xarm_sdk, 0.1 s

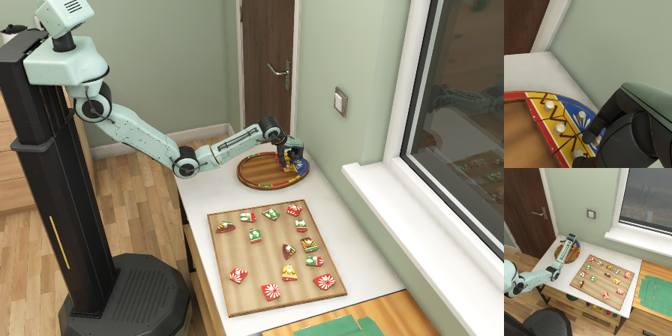R 712 316 805, 0 0 -100, 70 71 0, 9, tips 19 36 148, 21 77 150, 8 52 84, -13 49 77. Base. Camera 762 -1345 2025, -10 79 -60, 99 11 -2
arm.set_servo_cartesian([712.4, 315.5, 805.2, -180.0, -0.2, 135.6])
arm.set_gripper_position(69)
arm.move_thumb(19.4, 35.7, 148.3)
arm.move_index(20.6, 76.7, 150.3)
arm.move_middle(8.4, 51.7, 84.0)
arm.move_ring(-13.3, 48.6, 76.7)
base.move(0.0, 0.0, 0.0)

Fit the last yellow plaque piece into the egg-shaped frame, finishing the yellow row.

arm.set_servo_cartesian([713.0, 302.6, 820.0, -179.9, -0.2, 135.4])
arm.set_gripper_position(73)
arm.move_thumb(19.5, 35.5, 148.3)
arm.move_index(20.5, 76.5, 150.2)
arm.move_middle(8.3, 52.4, 87.8)
arm.move_ring(-13.3, 48.6, 79.1)
